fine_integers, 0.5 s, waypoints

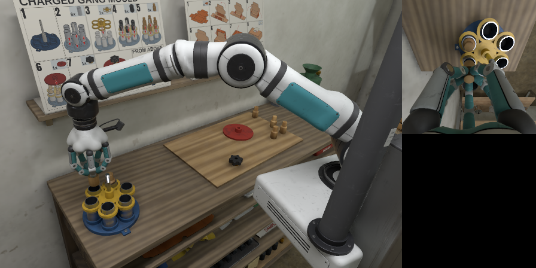R 448 586 157, 0 0 -100, -77 64 0, 16, tips 0 -16 146, 15 -5 145, 10 13 146, -9 13 146, -15 -5 146. Base. Camera -305 629 723, 76 -40 -52, -42 -90 7
44796,58618,15731,-13398,28399,-39,1607,0,-1575,14562,1537,-502,14511,967,1288,14593,-946,1322,14569,-1525,-488,14587,0,0,0

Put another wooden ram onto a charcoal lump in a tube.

44700,58748,14435,-13395,28398,-36,129,0,-780,14112,833,-290,14118,218,306,13917,-344,512,14069,-520,-15,13990,-49,-61,-1
